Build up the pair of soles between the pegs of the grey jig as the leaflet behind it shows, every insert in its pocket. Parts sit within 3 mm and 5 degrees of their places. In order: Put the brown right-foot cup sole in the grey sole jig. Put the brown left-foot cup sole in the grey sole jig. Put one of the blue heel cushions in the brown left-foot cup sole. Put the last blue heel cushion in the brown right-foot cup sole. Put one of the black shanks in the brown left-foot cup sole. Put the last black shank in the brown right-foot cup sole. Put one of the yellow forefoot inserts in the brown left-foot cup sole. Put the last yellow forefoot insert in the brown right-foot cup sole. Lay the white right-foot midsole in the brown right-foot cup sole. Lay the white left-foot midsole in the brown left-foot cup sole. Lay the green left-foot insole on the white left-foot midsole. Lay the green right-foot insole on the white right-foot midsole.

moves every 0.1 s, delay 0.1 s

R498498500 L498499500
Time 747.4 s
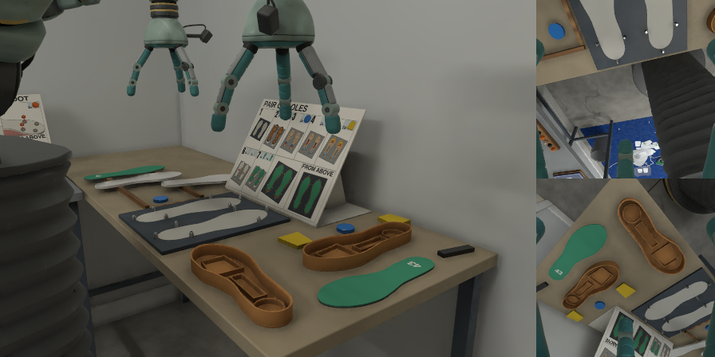C515 R502519397500600500422500562142t500418647i571541647m429541647e484443330 L443515503500600500578500438142t500582647i571459647m429459647e373465505

R499498499
R500499497
R502500494501499500500
R504501489
R507503484502497500500
R508505479503496500500
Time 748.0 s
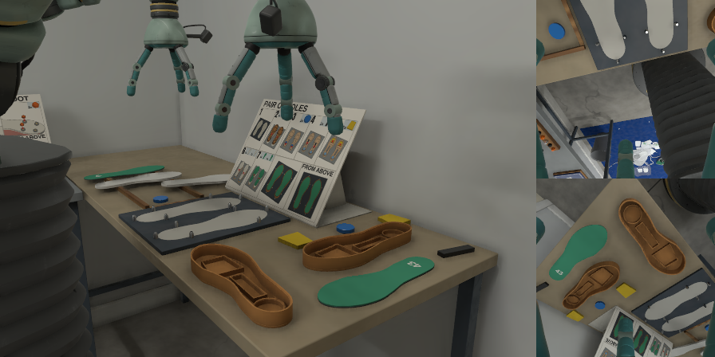C515 R503519395500600501421499562142t500418647i571541647m429541647e484445327 L443515503500600500578500438142t500582647i571459647m429459647e373465505

R510508475503495501500
R510512472504494501500
R510517470504492502500
R509522471505490502500e504537468
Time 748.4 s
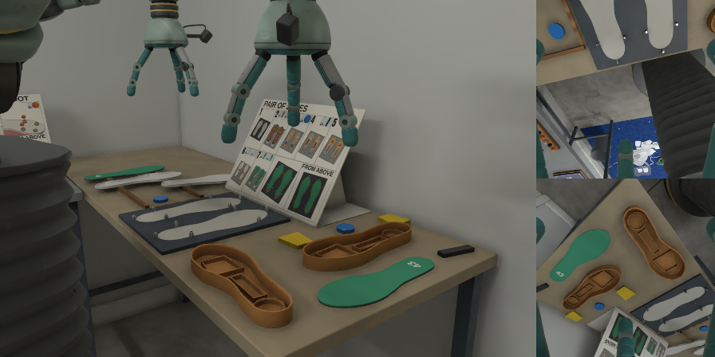C515 R507523386498600505418495557142t500418647i571541647m429541647e484452317 L443515503500600500578500438142t500582647i571459647m429459647e373465505

R506527473505488503500e506543469
R504532476506485504500e508549471
R500536481506482504500e509553476
R497541488507479504500e511557481
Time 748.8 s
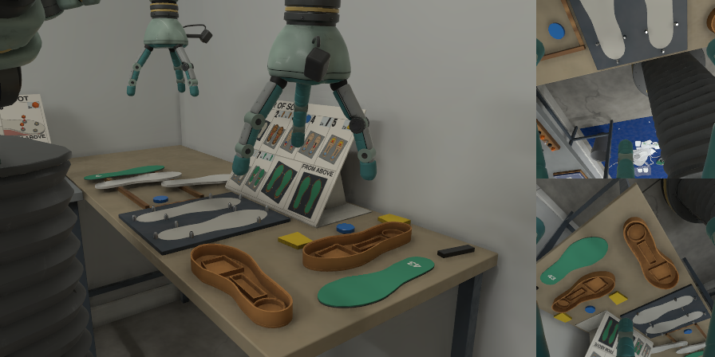C515 R509531379494599511412490546142t500418647i571541647m429541647e485466307 L443515503500600500578500438142t500582647i571459647m429459647e373465505

R493544496507476504500e514560488
R490546505507473504500e517564495
R487545514507469503500e520562505
R484544523507466502500e523563513
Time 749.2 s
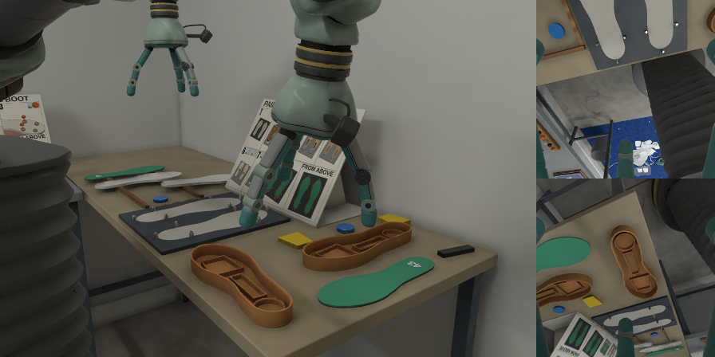C515 R507544378486598516404482521142t500418647i571541647m429541647e489484304 L443515503500600500578500438142t500582647i571459647m429459647e373465505

R481541531508463501500
R479537538508461499500e526556531
R478533543507459498500e527551539
R477527546507458496500e526543545
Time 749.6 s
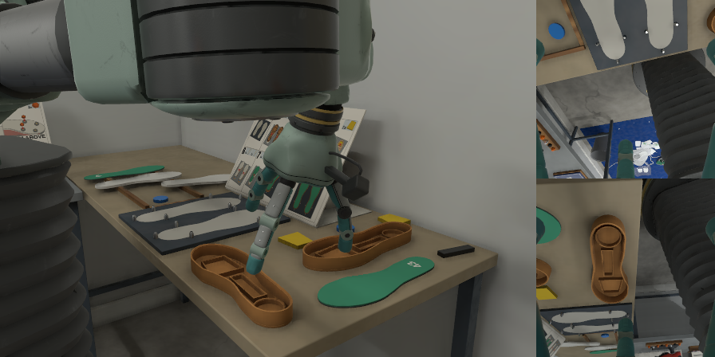C515 R502558388478596517404481481142t500418647i571541647m429541647e496501311 L443515503500600500578500438142t500582647i571459647m429459647e373465505

R478522547506458494500e526531552
R479515547505458492500e524523553
R481510545504459491500e522515555
R482506542503460490500e520506556 L498498499
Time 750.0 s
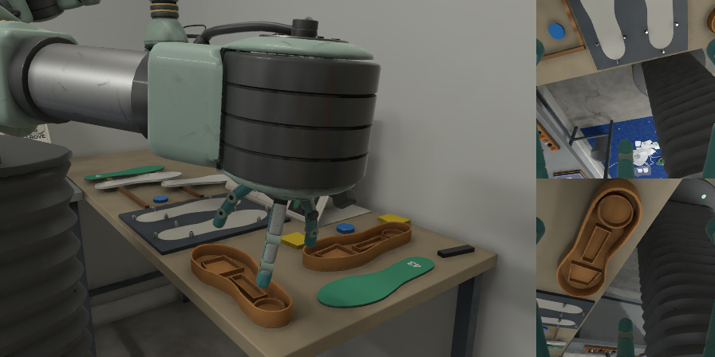C515 R495565402477597512421489439142t500418647i571541647m429541647e504510327 L443515503500600500578500438142t500582647i571459647m429459647e372465505

R484503539501462489500e518499555
R487500535501464488500e514496553
R490497531500467488500e512490548
R492495527499470489500e509489545
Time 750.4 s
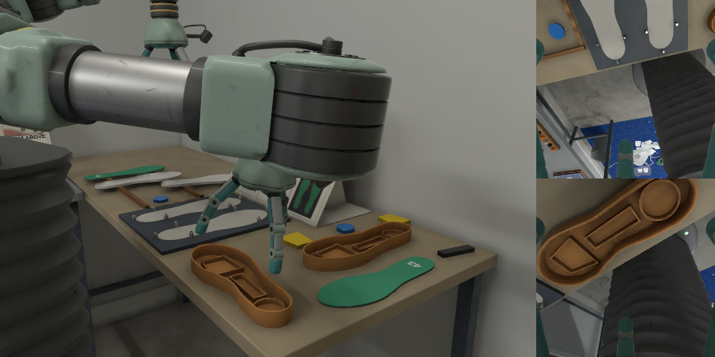C515 R491567414484599506451497413142t500418647i571541647m429541647e509509342 L443515503500600500578500438142t500582647i571459647m429459647e372465505

R494495522499474489500e507486538
R496493518499478490500
R497494515499482491500
R498494512499486493500
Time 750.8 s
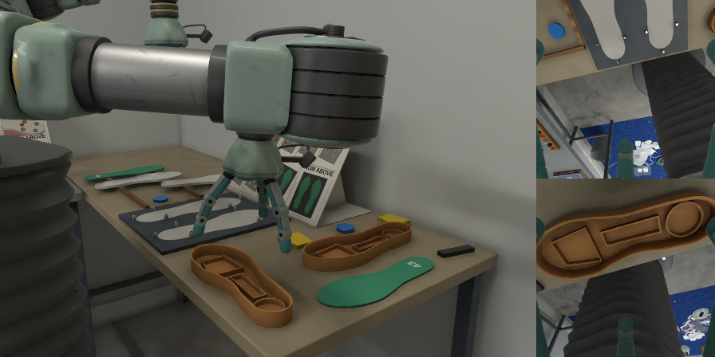C515 R490565421495600502478500403142t500418647i571541647m429541647e511505353 L443515503500600500578500438142t500582647i571459647m429459647e373465505

R498496508499490495500
R499496504499494497500
R499498502
hold
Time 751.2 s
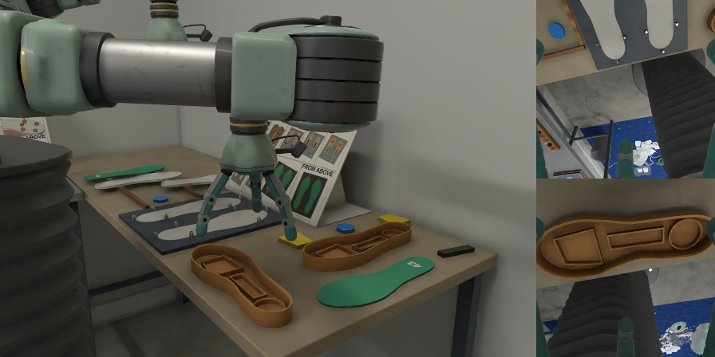C515 R490565424500600500489500401142t500418647i571541647m429541647e511504356 L443515503500600500578500438142t500582647i571459647m429459647e373465505

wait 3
R498498500
R497497499
hold
R497497499
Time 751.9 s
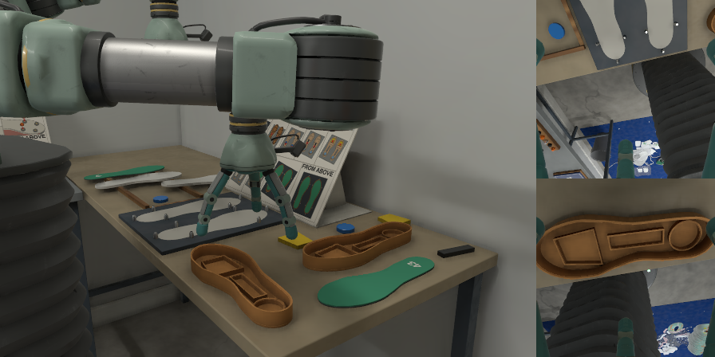C515 R490564424500600500489500401142t500418647i571541647m429541647e511504357 L443515503500600500578500438142t500582647i571459647m429459647e373465505

hold
R498498500
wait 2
R499503500t500507500i494497500m506497500 L484503503500491500500t500493500i494503500m506503500
R499507500t500512500i490494500m510494500 L471507507500480500500t500488500i489506500m511506500
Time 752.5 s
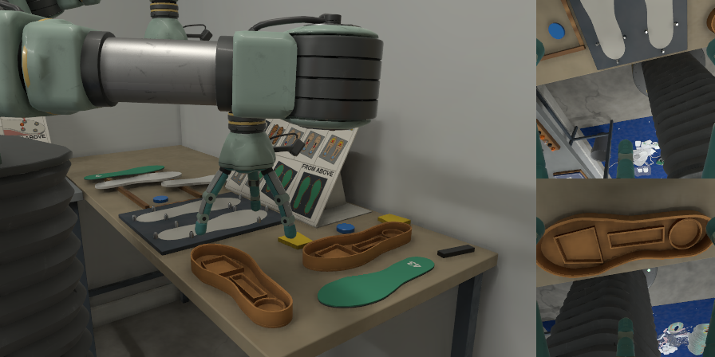C515 R490564424500600500489500401142t500420647i569540647m431540647e511504357 L442515503500600500579500438142t500580647i570460647m431460647e372465505

R498513500t500511500i490494500m510494500 L462510510500467500500t500489500i490506500m510506500
R498515500t500509499i491495499m509495499 L461510511500457499500t500491500i491506500m509506500
R498518500t500506500i497498500m503498500 L464509510500450500500t500494500i491506500m509506500
R499518499t500501500 L467508508500447500500t500495500i490506500m510506500
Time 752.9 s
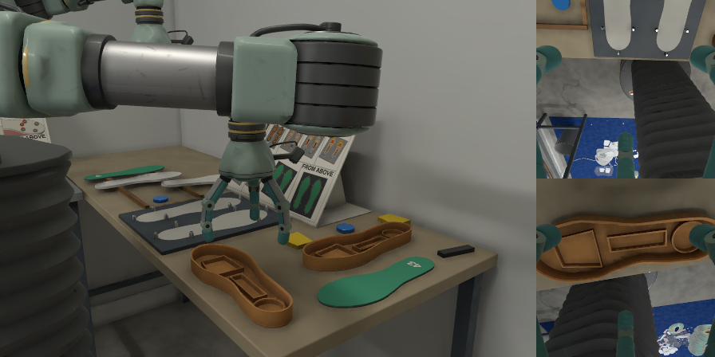C515 R490569424500600500489500401116t500434647i557533647m443533647e511506357 L431518506500600500597500474115t500567647i556468647m444468647e361469511

R499517499t500501501i491495501m509495501 L469508507500446500500t500495500i490505500m510505500
R499516499t500498500i498499500m502499500 L469508507500446500500t500493500i490505500m510505500
R499513500t500503500i496498500m504498500 L469508508500446500500t500492500i490505500m510505500
R499511500t500502499i503502499m497502499 L468508508500446500500t500492500i490506500m510506500e475519510
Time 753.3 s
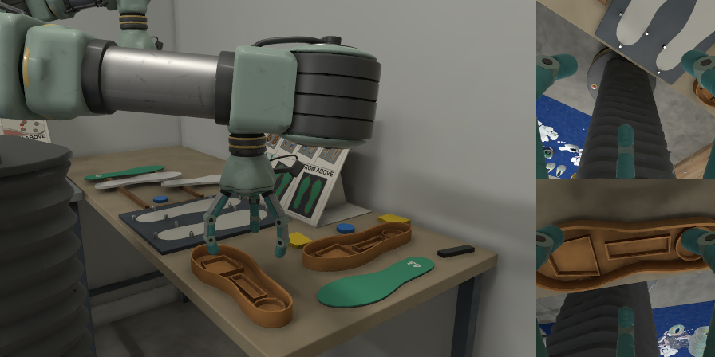C515 R490575424500600500489500401110t500435647i554531647m446531647e511509357 L421522509500600500593500538088t500557647i543475647m457475647e352473515

R499507500 L468508508500446500500t500492500i496503500m504503500
L469508507500446500500t500491500i496503500m504503500
L469508507500445500500t500491500
L469508508500445500500t500500499
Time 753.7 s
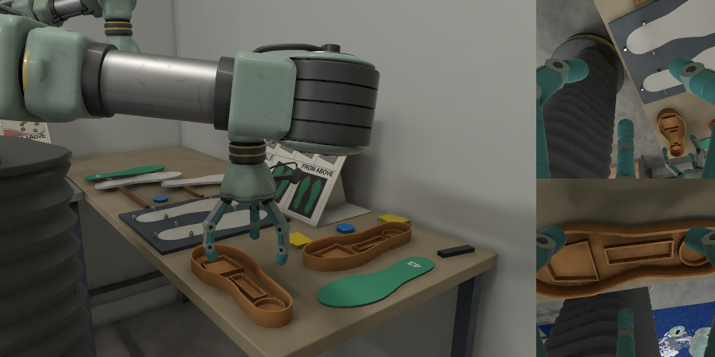C515 R490576424500600500489500401113t500436646i556532647m444532646e511510357 L413524511500600500563499578075t500548647i538478647m462478647e343479518

L469508508499445500500t500495499i490505498m510505498
L469508508499446500500t500496500i499500500m501500500
L469508507499446500500t500492499i493504498m507504498
L469508507500446500500t500498500i504498500m496498500
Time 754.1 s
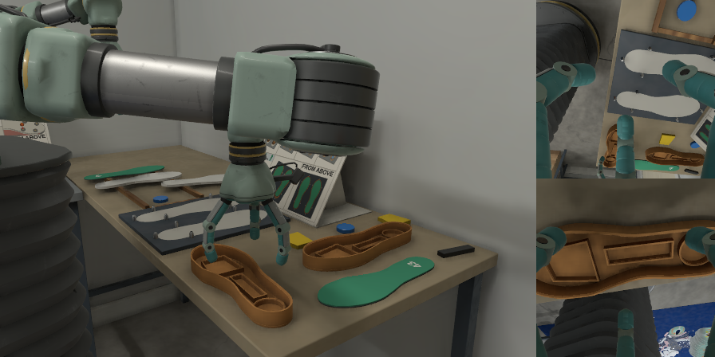C515 R490576424500600500489500401113t500436646i556532646m444532646e511510357 L403527514501600500509500600064t500543646i534480646m466480646e335484519

L469508507500446501500
L469508508500446500500i505497501m495497501
L468508508500446500500
L467508508500447500500
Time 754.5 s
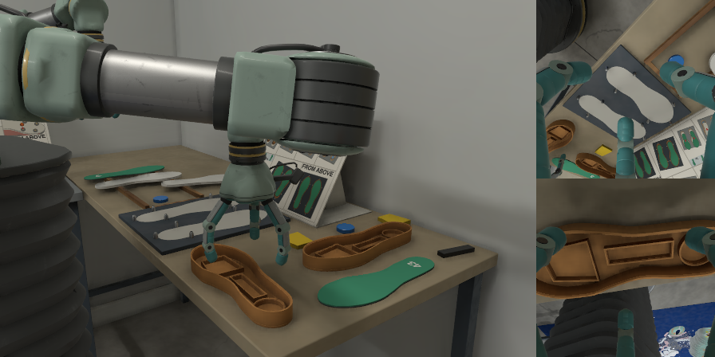C515 R490576424500600500489500401113t500436646i556532646m444532646e511510357 L393530517501600500447500585069t500542646i537479646m463479646e326489519

L463510509500454500500
L463510509500464500500
L470508507500477500500
hold
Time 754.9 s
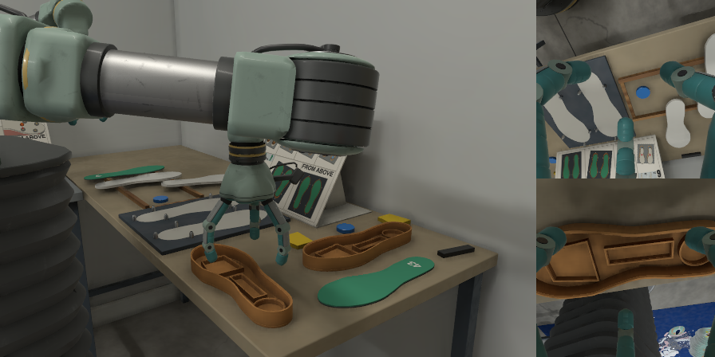C515 R490576424500600500489500401113t500436646i556532646m444532646e511510357 L383533520501600500420500560070t500543646i537479647m463479647e315494518

hold
hold
hold
hold
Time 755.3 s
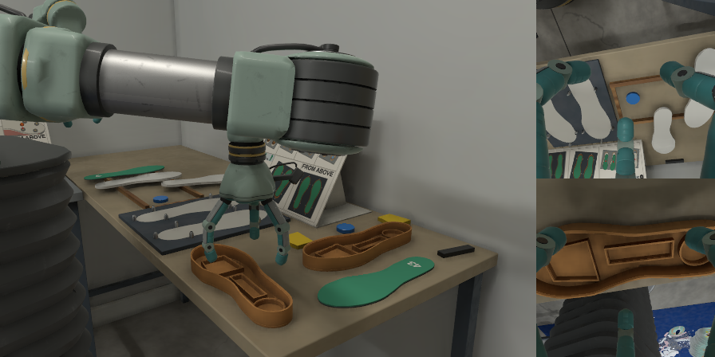C515 R490576424500600500489500401113t500436646i556532646m444532646e511510357 L382534520500600500418500557070t500543646i537479647m463479647e314494518

hold
hold
R499499499 L499498499
L499497498
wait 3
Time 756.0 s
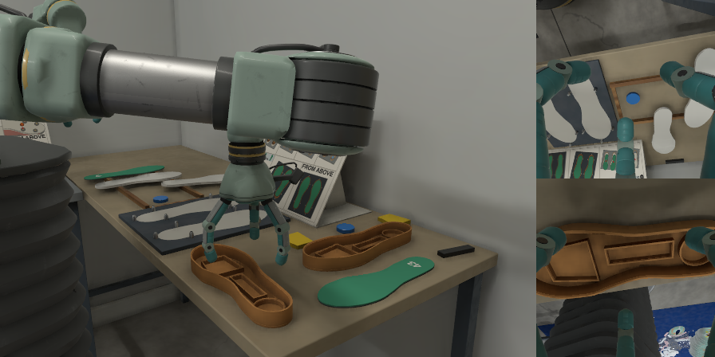C515 R490577424500600500489500401113t500436646i556532646m444532646e511510357 L381533520500600500418500557070t500543646i537479647m463479647e314494518

hold
R500505499
R501512499
R502518500e499507504
R502520500e499507504
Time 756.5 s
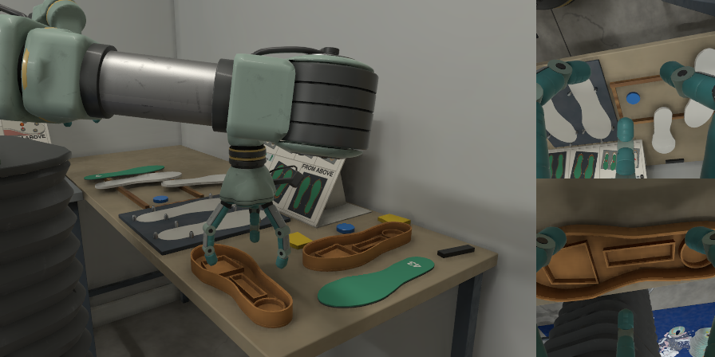C515 R490579424500600500489500401113t500436646i556532646m444532646e511512357 L381533520500600500418500557070t500543646i537479647m463479647e314494518

R501520500
R500520499
R499517499501499500500
R499514499 L499499499
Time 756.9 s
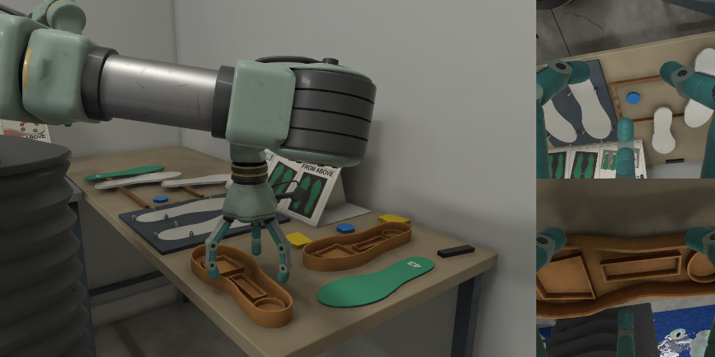C515 R490586424500600500489500401113t500436646i556532646m444532646e510514358 L381533520500600500418500557070t500543646i537479647m463479647e314494518

R499509499
R500504499500500500500
hold
hold
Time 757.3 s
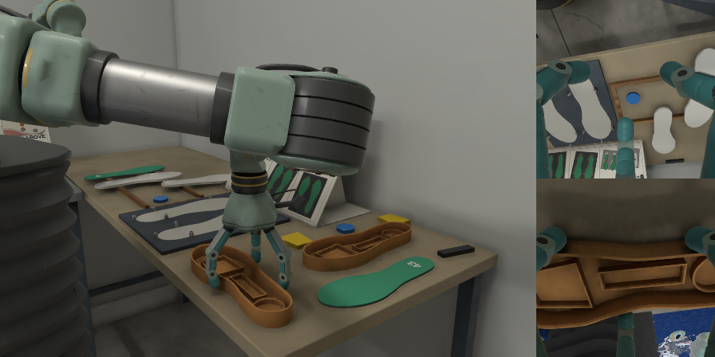C515 R490588424500600500489500401113t500436646i556532646m444532646e510515357 L381533520500600500418500557070t500543646i537479647m463479647e314494518

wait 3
R500499499
hold
hold
Rt500510500i492496500m508496500
Rt500513500i489494500m511494500
Ri489494500m511494500
Rt500506500i496497500m500499500
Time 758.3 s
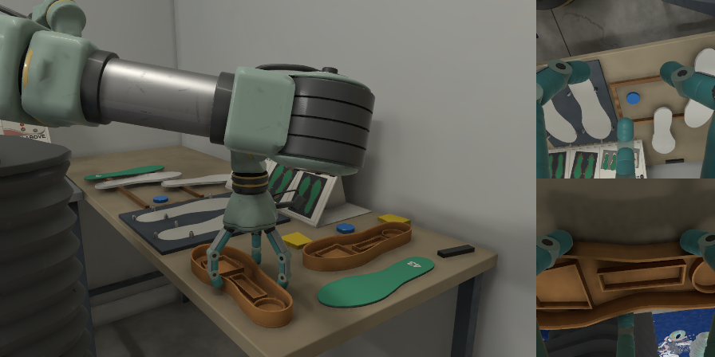C515 R491588424500600500489500401098t500444646i549528646m450530646e510515357 L381533520500600500418500557070t500543646i537479647m463479647e314494518

Ri495498500m499500500
Rt500496500i496499500m504497500
Rt500499501i492496500m510494501
Rt500503500i489494499m514491500
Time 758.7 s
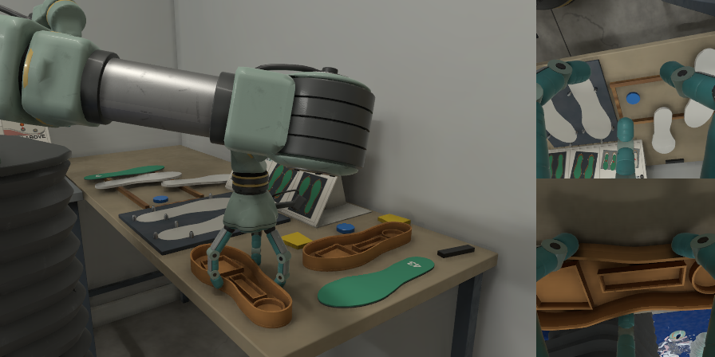C515 R491588424500600500489500401096t500444646i546526646m449530646e510515357 L381533520500600500418500557070t500543646i537479647m463479647e314494518

Ri488494499m514491500
Rt500509500i487494499m516490499
Rt500508500i488496499
hold
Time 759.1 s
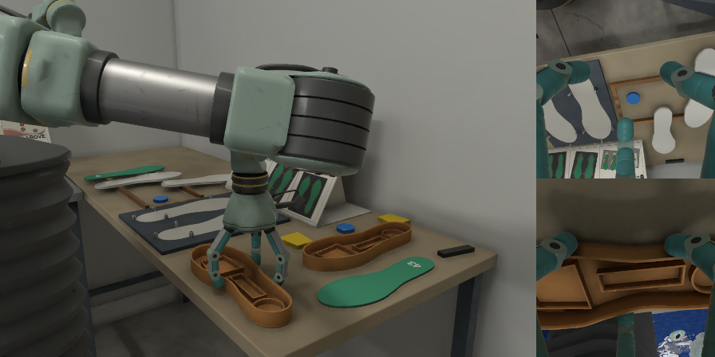C515 R491588424500600500490500401090t500446647i542520646m450529647e510515357 L381533520500600500418500557070t500543646i537479647m463479647e314494518

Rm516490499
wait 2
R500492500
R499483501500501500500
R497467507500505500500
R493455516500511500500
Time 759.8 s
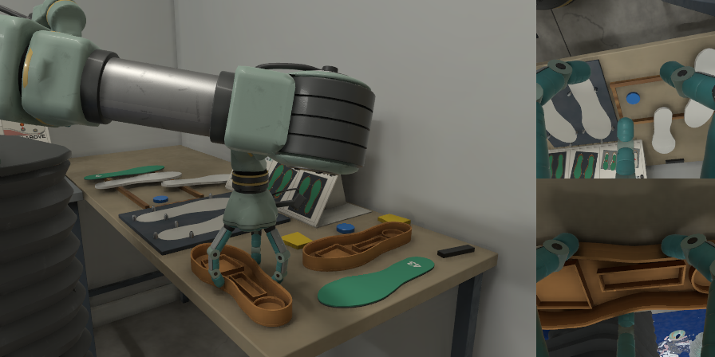C515 R491586424500600500489500401089t500446647i541520646m450529647e510514358 L382533520500600500418500557070t500543646i537479647m463479647e314494518

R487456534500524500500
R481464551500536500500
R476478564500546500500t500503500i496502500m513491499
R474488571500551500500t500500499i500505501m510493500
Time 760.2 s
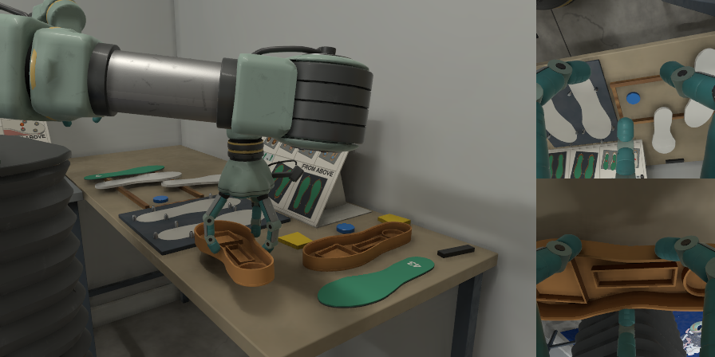C515 R487574434500600500464500407081t500449647i536516646m453529647e510511371 L381533520500600500418500557070t500543646i537479647m463479647e314494518

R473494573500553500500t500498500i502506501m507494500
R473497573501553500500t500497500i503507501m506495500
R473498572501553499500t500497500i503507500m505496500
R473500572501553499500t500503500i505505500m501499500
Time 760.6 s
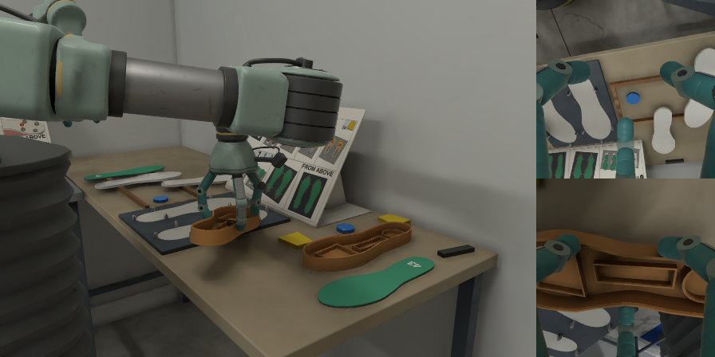C515 R480572457500600500420500440082t500447647i538521647m457525647e504515394 L381533520500600500418500557070t500543646i537479647m463479647e314494518

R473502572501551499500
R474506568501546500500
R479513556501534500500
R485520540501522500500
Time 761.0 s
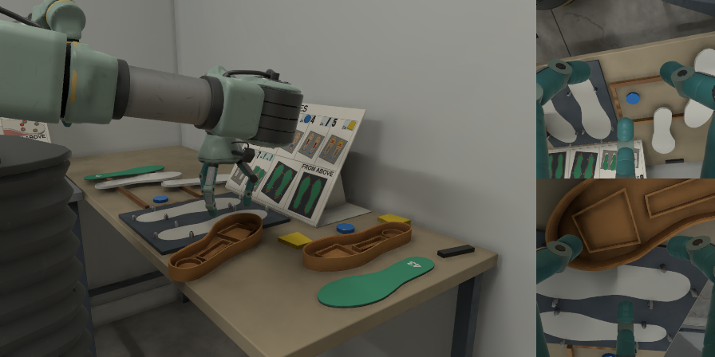C515 R472573480500600500401500489084t500450647i543525647m457525647e492519415 L381533520500600500418500557070t500543646i537479647m463479647e313494518

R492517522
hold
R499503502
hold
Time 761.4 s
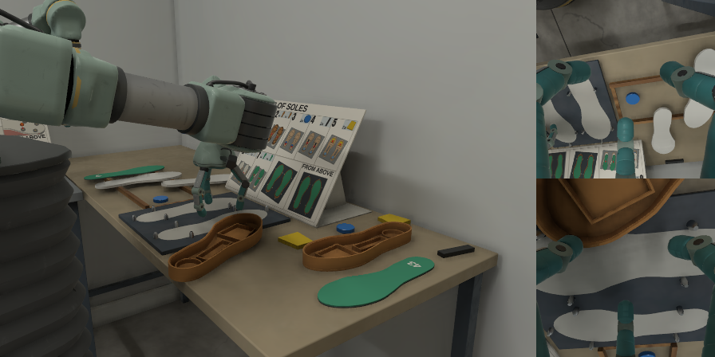C515 R469579488500600500400500503084t500450647i543525647m457525647e487522420 L381533520500600500418500557070t500543646i537479647m463479647e314494518

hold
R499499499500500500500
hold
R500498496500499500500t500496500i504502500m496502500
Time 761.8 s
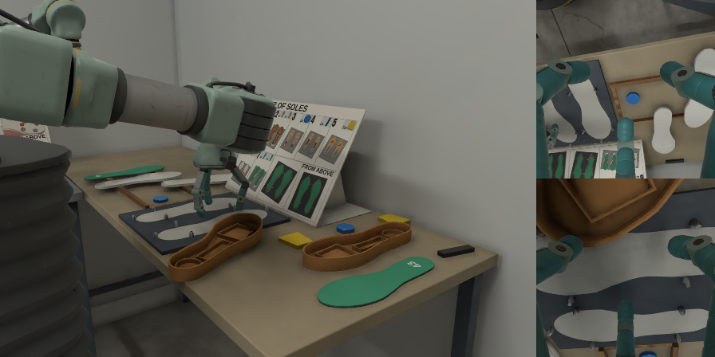C515 R469579488500600500400500503084t500450647i543525647m457525647e487522420 L381533520501600500418500557070t500543646i537479647m463479647e313494518

R504491485501495500500t500488500i511506500m489506500
R508483471501490501500t500486500i512507500m488507500
R513481452503483502500
R516484438503476502500
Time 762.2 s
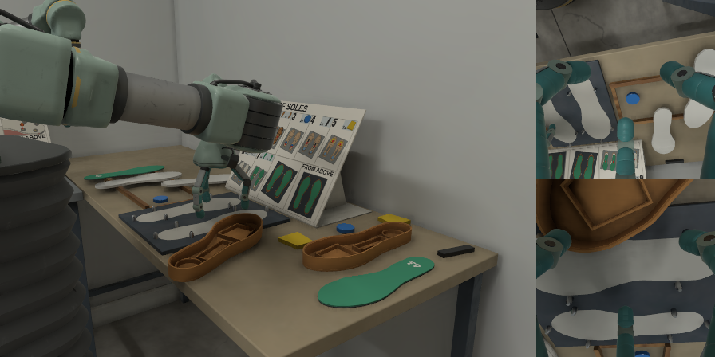C515 R470575482500600501400500494110t500436647i554531647m446531647e492520414 L381533520501600500418500557070t500543646i537479647m463479647e314494518

R518489429504472502500
R518494428504472502500
R515501437503477502500
R511507451502484501500
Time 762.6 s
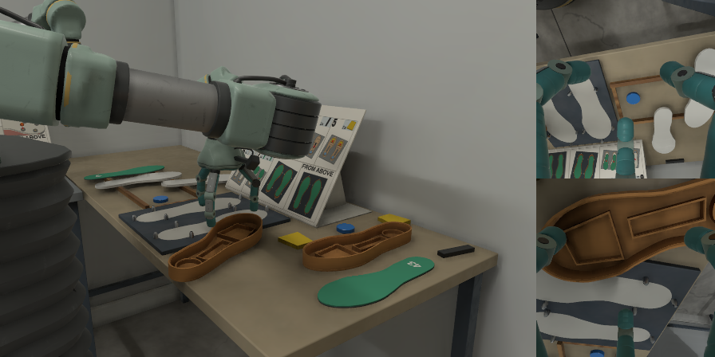C515 R476573461497600506406499466113t500435647i555532647m444532647e504519392 L381533520501600500418500557070t500543646i537479647m463479647e313494518

R506508469
hold
hold
hold
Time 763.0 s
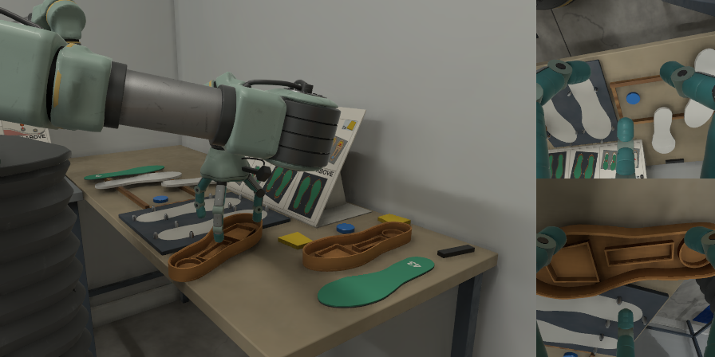C515 R477575453496600506409499459113t500435647i556532647m444532647e506520385 L381533520500600500418500557070t500543646i537479647m463479647e314494518

hold
hold
R500505499
R500512500500500501500
R499518500
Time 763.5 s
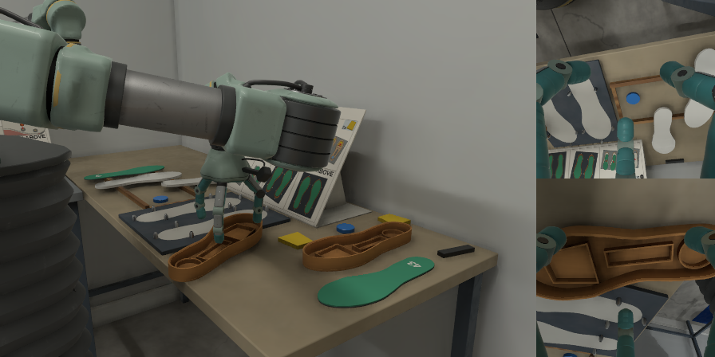C515 R477577453496600506409499459113t500435647i556532647m444532647e506521385 L381533520500600500418500557070t500543646i537479647m463479647e314494518

R499520500
R499520500
R499519500
R499517500
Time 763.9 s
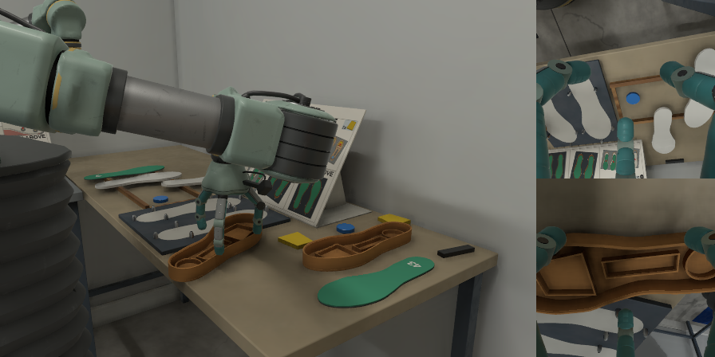C515 R477583454495600506409498459113t500435647i556532647m444532647e505525385 L381533520500600500418500557070t500543646i537479647m463479647e314494518

R499514500
R499509500
hold
hold
